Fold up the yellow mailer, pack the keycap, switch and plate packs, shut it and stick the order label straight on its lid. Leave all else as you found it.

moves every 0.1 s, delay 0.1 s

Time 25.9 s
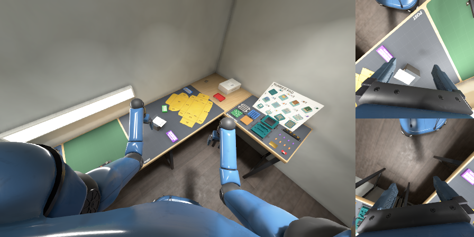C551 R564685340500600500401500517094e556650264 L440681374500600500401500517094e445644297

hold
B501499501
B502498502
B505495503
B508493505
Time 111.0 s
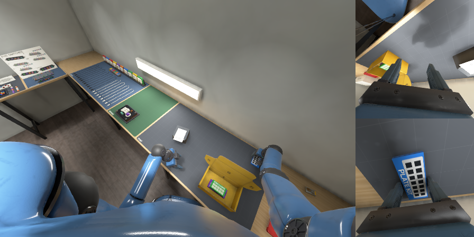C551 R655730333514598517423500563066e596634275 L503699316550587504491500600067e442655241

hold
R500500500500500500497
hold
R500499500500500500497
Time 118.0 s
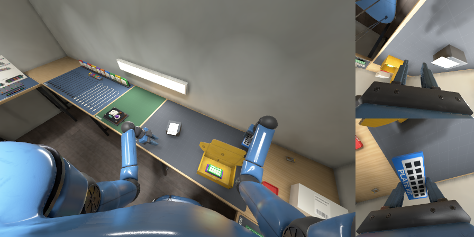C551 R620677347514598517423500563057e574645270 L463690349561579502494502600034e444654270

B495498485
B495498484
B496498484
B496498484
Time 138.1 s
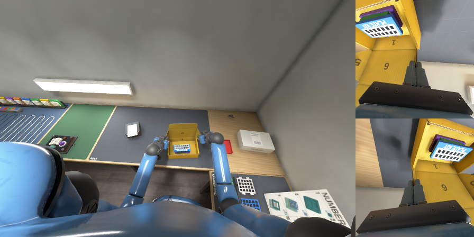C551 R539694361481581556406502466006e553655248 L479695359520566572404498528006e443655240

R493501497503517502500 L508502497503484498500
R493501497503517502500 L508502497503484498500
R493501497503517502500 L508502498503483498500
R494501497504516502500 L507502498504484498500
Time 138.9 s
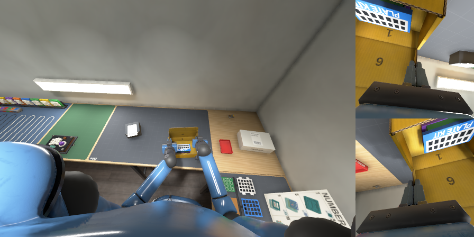C551 R535697357502567574400498504006e554656234 L484698355492549587401502490006e439655242

R500509491516500500500 L500510492515500501500
R501510492516500500500 L500511493515500501500
R500509494514500501500 L500511494514500500500
R500508496512500501500 L500510495512500500500
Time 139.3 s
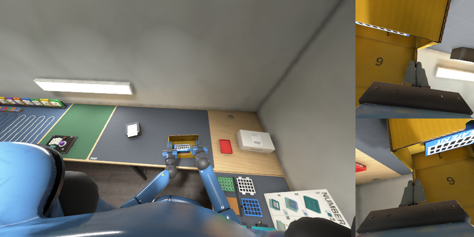C551 R535701353502547588400497504006e556655226 L484702352492527596400503491006e438655243

R500506496509499500516 L500508496509500501500
R499503497505499500500
L500502500501500500500
hold
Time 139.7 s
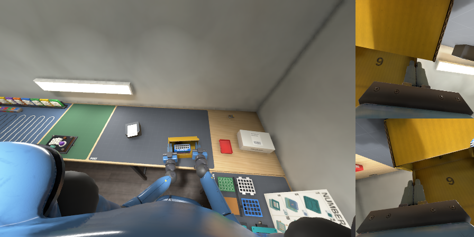C551 R535703352500537593400495502007e556655225 L484704351493515599400504492006e439655245

hold
hold
hold
hold
R500492481
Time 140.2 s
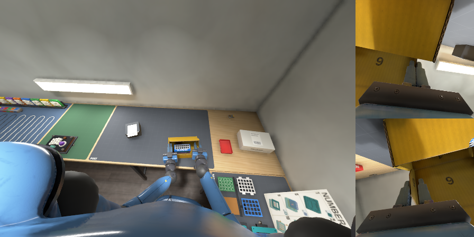C551 R535703352500537593400495502022e556655225 L484704351493515599400504492006e439655245

R499484464499500499500
R497482468497498493500
R495483481494495488500 L500500500
R494484487493493486500
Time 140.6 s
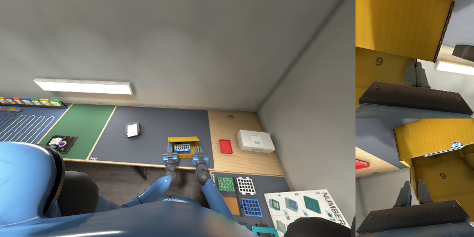C551 R534697340501540592400503500022e562653214 L484704351493515599400504492006e439655245

R493484488493492485500
R493483489492492485500
R493483489492492486500
R492482490493491486500
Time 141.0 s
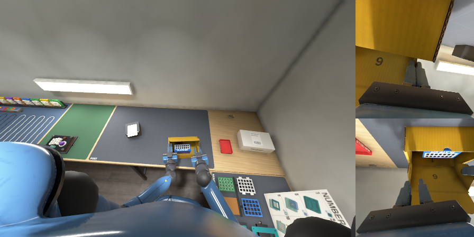C551 R531689334500551586404524486022e564652211 L484704351493515599400504492006e439655245

R492481493493490486500
R491481496493490486500
R490481498493490487500
R489481499493490487500
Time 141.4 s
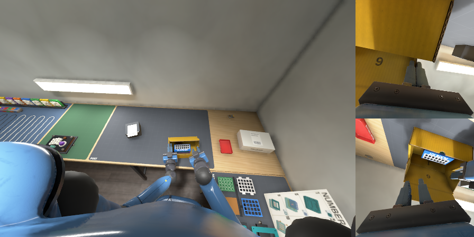C551 R527681331500560580414541469022e564653215 L484704351493515599400504492006e439655245

R489481501493490487500
R490481502493489488500
R490481503492489488524
R488482505492489488500
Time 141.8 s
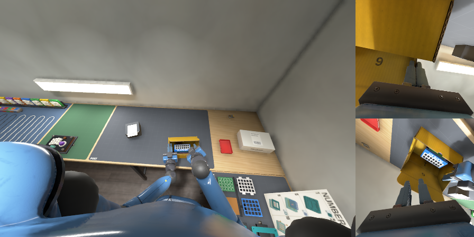C551 R522672331499569573430552451022e560655224 L484704351493515599400504492006e439655245

R487483508493488489500
R488486511493487489500
R488489514493487489500
R489492517493487490500
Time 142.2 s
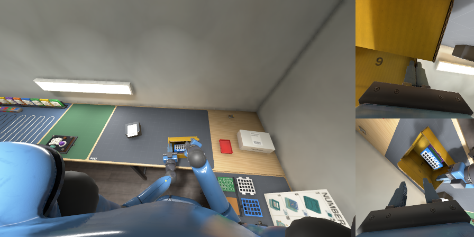C551 R517665335499577564451556433046e552656237 L484704351493515599400504492006e439655245

R489496519493487491500
R490499519493487491500
R490500519493487491500
R490503519493486491500
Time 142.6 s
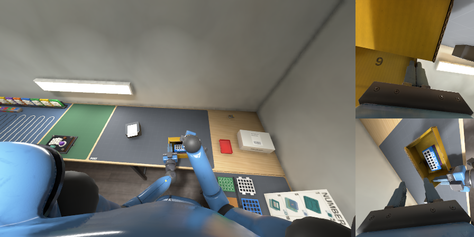C551 R512664344499583555474553419046e545654251 L484704351493515599400504492006e439655245

R491506519493486492500
R492510519494487493500
R492514516495488494500
R495515502497493496500
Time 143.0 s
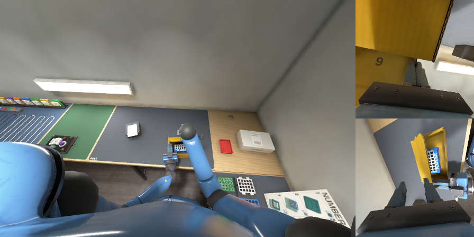C551 R508668352498589546498546411046e540650262 L484704351493515599400504492006e439655245

R499514487499498499500
R500514482499500500500
R501516485498500500500
R501520490496500500500
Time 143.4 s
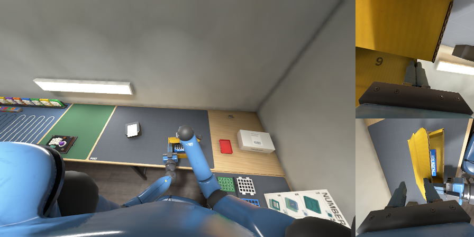C551 R507674348499590544503544410045e542652257 L484705351493515599400504492006e439655245

R500523495493500500500
R500522500491500500500
R500521504489500500500 L500499501499500500516
R500518505489500500500
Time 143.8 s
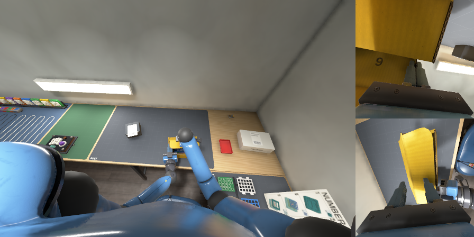C551 R507683346498594533503533406046e541651260 L484705351493516599400504492006e439655245

R501513504490500499500
R501508503494501500500
R500504501498501500500 L500500497499500500500
R500501501 L501498484496501498500
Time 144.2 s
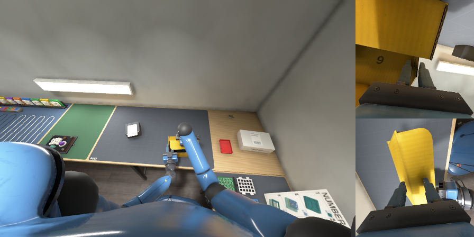C551 R507687347499598521503521402046e540649265 L484704351493516598400504492022e439655244

L500495472491503496500
L490496474487504495500
L481498483486505493478
L485501495486505492500
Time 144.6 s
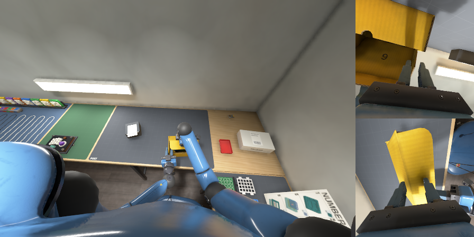C551 R507687348499598521503521402046e540649265 L481703341499531595401510496022e428651233

L495503506487504492500
L501504511487503493500
L501505511487503493500
L500505510487503492500
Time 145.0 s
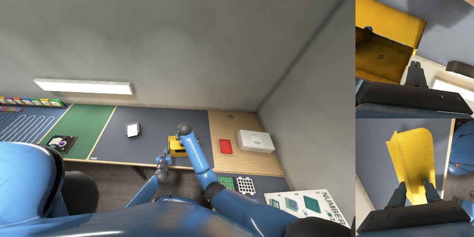C551 R507687347499598521503521402046e540649265 L479704343509550586402521498000e432651229

L500504510487503492500
L501505509487503493500
L501505509488503493500
L503509505492503495500
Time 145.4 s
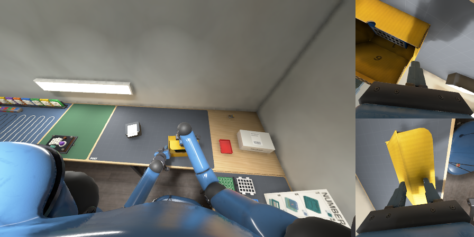C551 R507687347499598521503521402046e540649265 L479706347519564575405532497000e439653232

L504514501
L502517500
L500516500
L500511499
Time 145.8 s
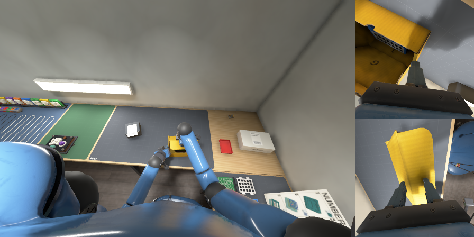C551 R507687347499598521503521402046e540649265 L480711349523566572406535498000e440653234

hold
hold
hold
R502513508498500501500
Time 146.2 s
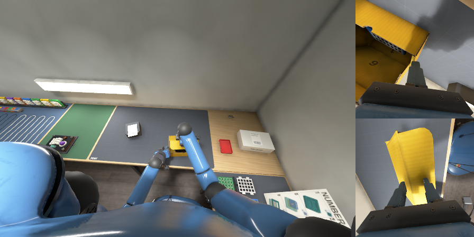C551 R507687348500598521503521402046e540649266 L480712349523565572406535498000e441653234

R503523514497500501500
R503521514499500500500
R502515512502500500500
R502514508506500500500
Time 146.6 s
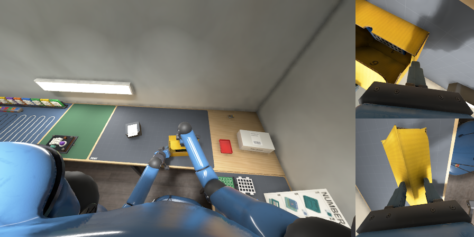C551 R508694351499598518503518402047e540648269 L480712349523565572406535498000e441653234

R502516505509501500500
R502516503511501500500
R502517502512500500500
R501516500511500500500
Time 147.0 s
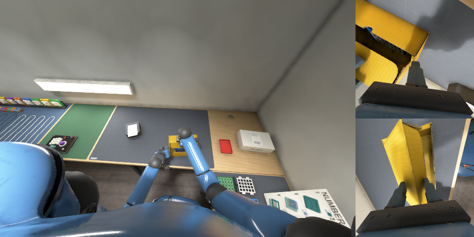C551 R508700352498595531503531405047e542651261 L480712349523565572406535498000e441653234

R501516499509500500497
R501515498507500500509
R501513497504500501500
R501510494496500501500
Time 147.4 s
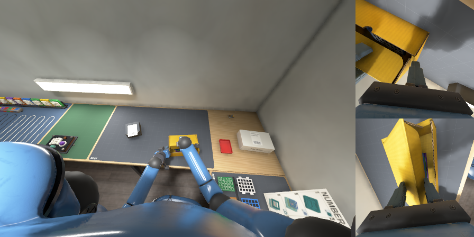C551 R508705350499590543503543410045e545653254 L480712349523565572406535498000e441653234

R501506492490500500500
R501504494491500500500
hold
hold
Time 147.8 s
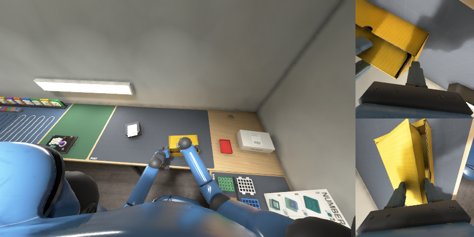C551 R508707348498593536503536407048e544653255 L480712348523565572406535498000e440653233

hold
hold
hold
R500502499498501499510
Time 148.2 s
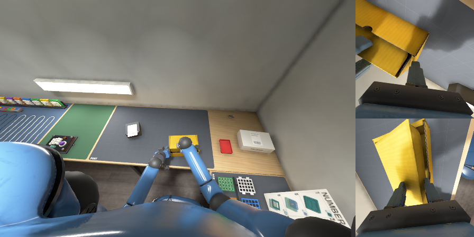C551 R508707348498593535503535407048e544653255 L480712349523565572406535498000e441653234

R500503496491501499500
R501505492484500500500
R501506492481500500500
R501508492481500499500
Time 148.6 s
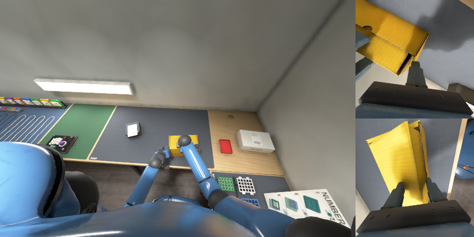C551 R508708345499598521503521402058e542651262 L480712349523565572406535498000e441653234

R500509493485500499500
R500509495489500500500
R501509497494500500500
R501509499
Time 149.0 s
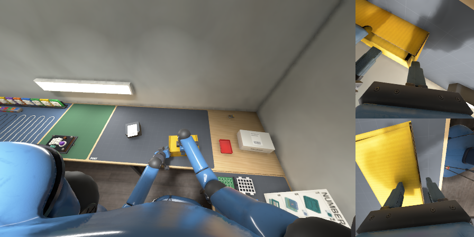C551 R508711342499600501503501400058e540648269 L480712349523565572406535498000e441653234

R501509500
R500508501
hold
R500503501
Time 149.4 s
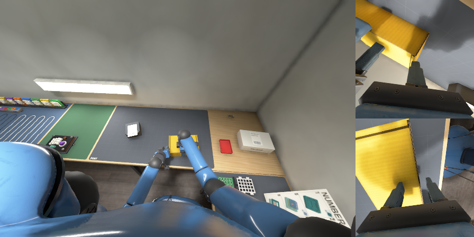C551 R508714342500600501503501400058e539648269 L480712349523565572406535498000e441653234

hold
hold
R506486505499500501500 L494493502499501505500
R514472510499500503500 L487480503500503508500
R523474517500500505500 L482478506503506511500
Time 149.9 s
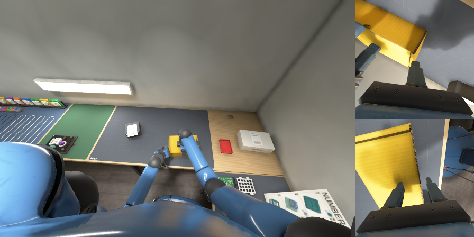C551 R511708344498600500504500400058e541648268 L477708349521566572405530500000e441653232

R531484521500500507472 L478487505504507515500
R534490523500500508500 L476493505505507516500
R535494524499500508500 L476496506505508516540
R535497525499500507500 L475499507504508517540
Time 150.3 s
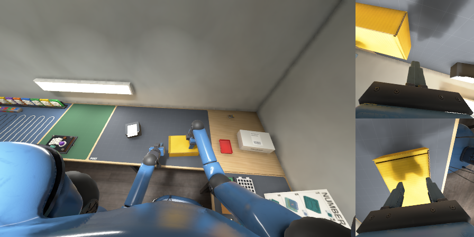C551 R526703354486599500504500400046e547646275 L467704352514565574401506513000e443653231

R534497525500500507500 L474500507504507517540
R534497524500500507500 L475500507503507516540
R533497522500500507500 L475499506503507516533
R520498513 L475499506503507517500
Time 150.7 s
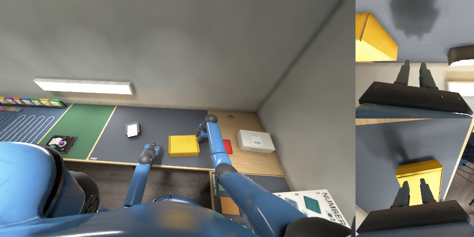C551 R541702364475597499504500400030e555640285 L456704354507564577405481524042e446653231

R506499504 L475500506503507517500
L474499506503507517500
L474499506502507517500
L475500506502507516500
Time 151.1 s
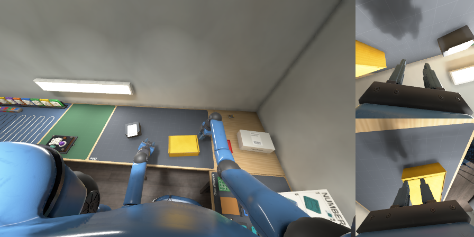C551 R543702365474597499504500400030e555640286 L444703357499562579417456534046e448653233

L475499507502507516500
L475499507501506517500
L475500506501506518500
L475499506501506517500
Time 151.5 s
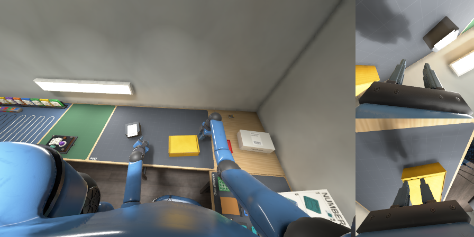C551 R543702365474597499504500400030e555640286 L433703360492558581435435540046e450654235

L475499506501506517500
L475500506500506517500
L475499506500506517500
L475499506500506518500
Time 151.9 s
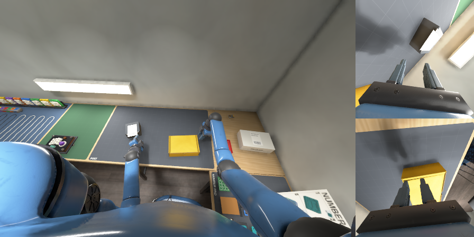C551 R543702365474597499504500400030e555640286 L422703363485555582458421545046e451655239

L475499506499506518500
L475500506499506517500
L476499506500505516500
L485500503500503510500
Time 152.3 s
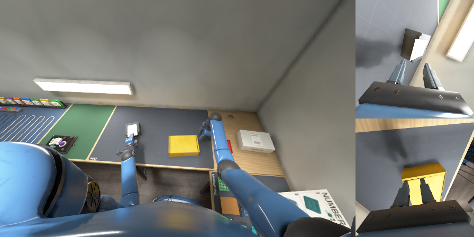C551 R543702365474597499504500400030e555640286 L411703366479550584484414548046e450655244

hold
hold
hold
hold
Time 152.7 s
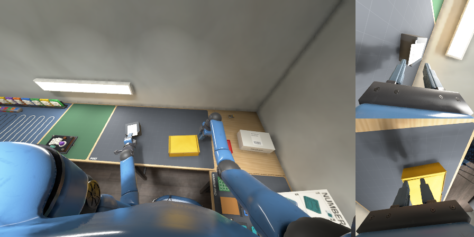C551 R543702365474597499504500400030e555640286 L410703367478550584487413548046e450655245

L497506505
L495512510
L494513513
L494512515
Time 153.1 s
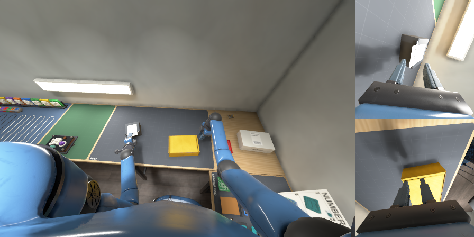C551 R543702365474597499504500400030e555640286 L408707370478550584487413548046e448656249

L494509516
L495505516
L496502514
L497500510
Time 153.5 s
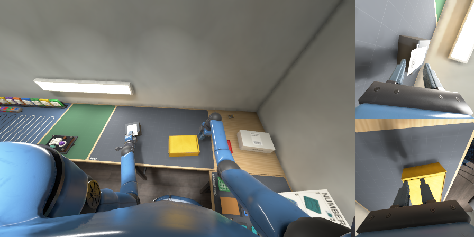C551 R543702365474597499504500400030e555640286 L406710377478550584487413548046e445655257

L499500505
hold
hold
L500499499500500500460
L500499499500500500460
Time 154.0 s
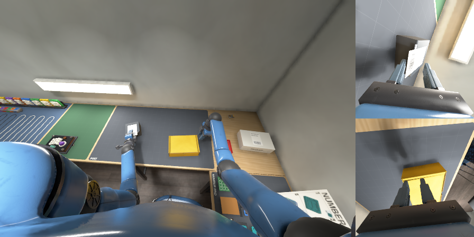C551 R543702365474597499504500400030e555640286 L406710379478550584487413548046e445655258

L500500500500500500460
hold
L500500500500500500463
hold
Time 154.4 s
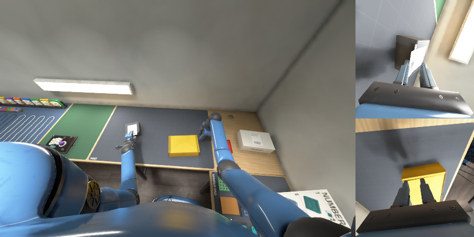C551 R543702365474597499504500400030e555640286 L406710379478550584487413548015e445655258

hold
hold
hold
hold
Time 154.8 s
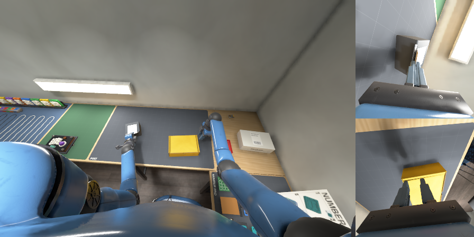C551 R543702365474597499504500400030e555640286 L406710379478550584487413548000e445655258

L500494498
L500488497
L501482495
L502474495
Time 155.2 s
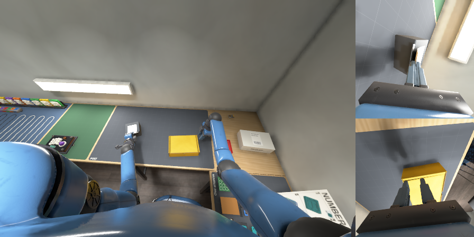C551 R543702365474597499504500400030e555640286 L406706378478550584487413548000e446656256

L502467493
L505465492
L521478491500501500500
L539493490500502500500
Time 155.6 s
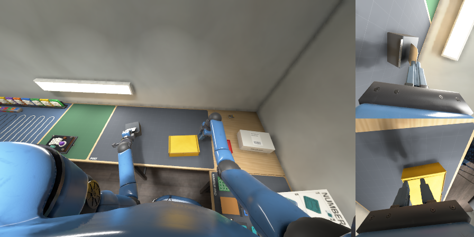C551 R543702365474597499504500400030e555640286 L408693375478550584487413548000e448656250

L547500490500503500500
L547500490500504500500
L547499490500503500500
L547499490500503500500
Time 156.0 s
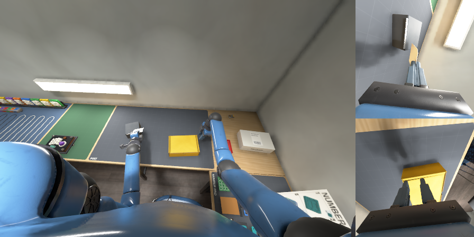C551 R542702365474597499504500400030e555640286 L428692370482550584489414549000e448655240

L546500489500504500500
L546500490500504500500
L546500490500503499500
L547500490500503499500
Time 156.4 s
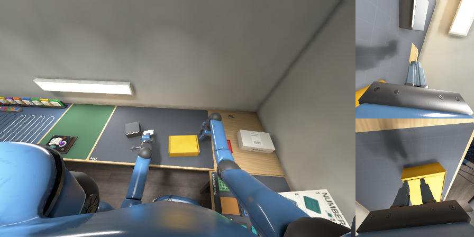C551 R543702365474597499504500400030e555640286 L449692365485550585492414550000e444654237

L547500490500503500500
L546500490500503500500
L546500490500504499500
L547500490500504499500
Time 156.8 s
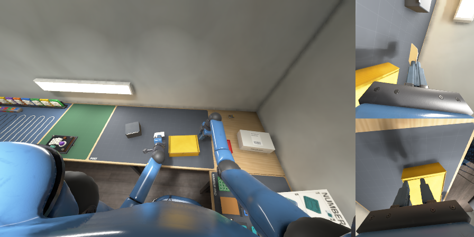C551 R543702365474597499504500400030e555640286 L470692360489550586494413550000e440654239

L547500490500503500500
L546500490500503500500
L546500490500504500500
L547500489499504500500
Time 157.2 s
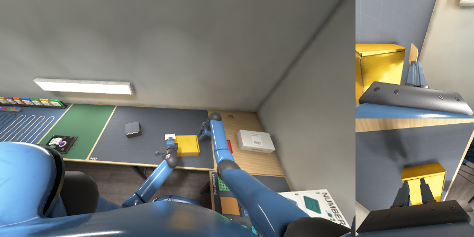C551 R543702365474597499504500400030e555640286 L491692356493550587496413549000e442655247

L547499490499503500500
L543499491500503500500
L526500494
hold
